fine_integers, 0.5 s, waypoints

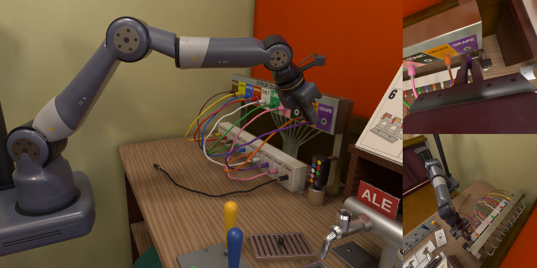R 746 -243 1124, 62 -1 -78, -1 -100 0, 13. Base. Camera 164 -813 1335, 38 86 -32, 91 -41 0
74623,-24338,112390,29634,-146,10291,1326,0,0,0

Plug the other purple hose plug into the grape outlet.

76287,-24411,112249,29611,-118,10255,0,-4,2,3
